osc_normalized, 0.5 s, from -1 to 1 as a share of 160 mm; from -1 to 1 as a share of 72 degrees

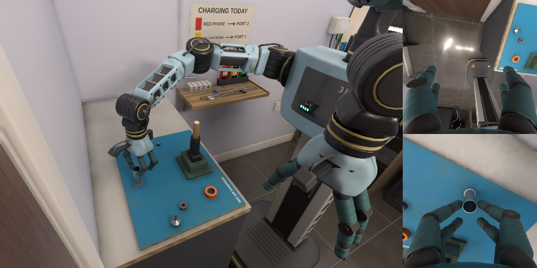R 586 -262 72, 0 0 -100, 30 -95 0, 23, tips 19 -19 131, 19 20 131, -19 21 131, -19 -21 131. L 457 176 303, 0 0 -100, 0 -100 0, 112, tips 19 66 131, 19 -66 131, -19 -66 131, -19 66 131. Base. Camera 729 237 586, -48 -64 -59, -83 55 7

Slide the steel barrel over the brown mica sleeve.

[0.002, 0.001, -0.002, 0.000, 0.000, 0.000, 0.59, 0.000, -0.012, 0.001, 0.000, 0.014, 0.001, 0.000, -0.035, 0.006, 0.000, 0.035, 0.006, 0.000, 0.000, 0.000, 0.000, 0.000, 0.000, -1.00, 0.000, 0.000, 0.000, 0.000, 0.000, 0.000, 0.000, 0.000, 0.000, 0.000, 0.000, 0.000, 0.000, 0.000, 0.000]
